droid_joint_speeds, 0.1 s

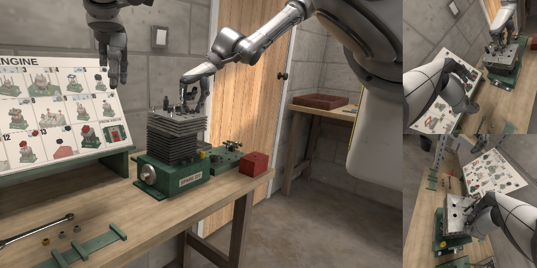R joints 107 57 -116 120 69 -20 42, 609 -71 255, 0 0 -100, 55 84 0, 5, tips 16 37 134, 17 68 135, 7 47 78, -11 43 70. L joints 123 76 -124 129 77 -30 49, 594 195 352, 0 0 -100, -81 58 0, 66, tips 12 -10 134, 26 -92 135, 7 -92 135, -11 -44 71. Torso joints 689. Base. Camera 42 512 422, 64 -71 -29, -73 -68 6

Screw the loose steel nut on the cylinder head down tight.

[0.08, -0.04, -0.05, -0.01, 0.11, 0.03, -0.14, 0.96, 0.000, 0.000, 0.000, 0.000, 0.000, 0.000, 0.000, 0.000, 0.000, 0.000, 0.000, 0.000, 0.00, 0.02, 0.00, 0.00, 0.00, 0.01, -0.01, 0.36, 0.000, 0.000, 0.000, 0.000, 0.000, 0.000, 0.000, 0.000, 0.000, 0.000, 0.000, 0.000, 0.001, 0.000, 0.000, 0.00]
